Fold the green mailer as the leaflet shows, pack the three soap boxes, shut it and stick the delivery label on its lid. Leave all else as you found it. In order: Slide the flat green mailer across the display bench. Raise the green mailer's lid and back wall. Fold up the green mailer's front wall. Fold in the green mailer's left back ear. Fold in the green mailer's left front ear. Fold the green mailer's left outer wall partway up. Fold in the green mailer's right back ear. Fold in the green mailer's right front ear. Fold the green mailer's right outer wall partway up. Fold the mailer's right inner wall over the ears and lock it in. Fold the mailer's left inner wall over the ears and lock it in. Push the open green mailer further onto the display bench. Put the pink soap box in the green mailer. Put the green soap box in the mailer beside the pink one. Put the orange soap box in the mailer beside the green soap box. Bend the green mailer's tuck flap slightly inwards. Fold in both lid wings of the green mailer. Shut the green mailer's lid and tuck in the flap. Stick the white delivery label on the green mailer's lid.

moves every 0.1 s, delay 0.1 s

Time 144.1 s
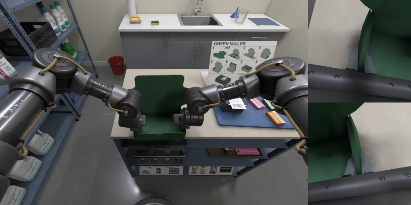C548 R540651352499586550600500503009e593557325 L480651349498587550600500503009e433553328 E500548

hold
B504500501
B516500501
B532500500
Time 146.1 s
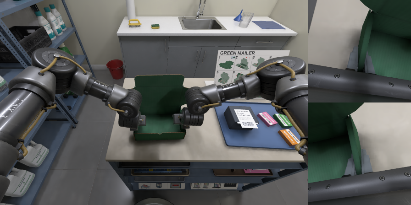C548 R540651353499586550600500503009e593557325 L480651350499587550600500503009e433553328 E500548

R489500504 L490500509
R487500504500502500500 L487500510501502500500
R487500503 L487501509
R490502502500501500500 L490502508501501500500
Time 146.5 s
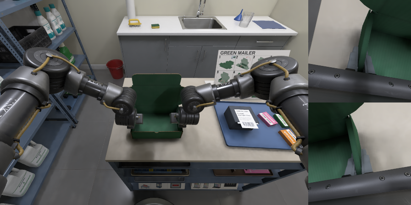C548 R536651354500586550600500501009e589557325 L476651352500587550600500501009e428553327 E500548

R495503501 L494503505
R498503500500500500521 L498503503500500500521
R500502499
hold
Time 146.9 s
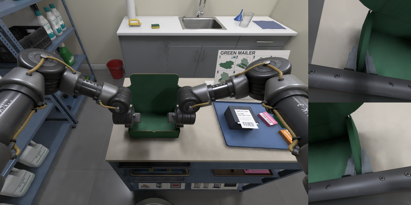C548 R534652354500586550600500499009e586558326 L474652354501587550600500500020e424553326 E500548

L499500500
hold
hold
hold
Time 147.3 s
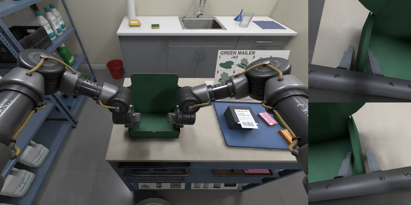C548 R534652354500586550600500500030e586559326 L474652354500587550600500500030e424553327 E500548

hold
hold
L501500500
R501500499
L501500500
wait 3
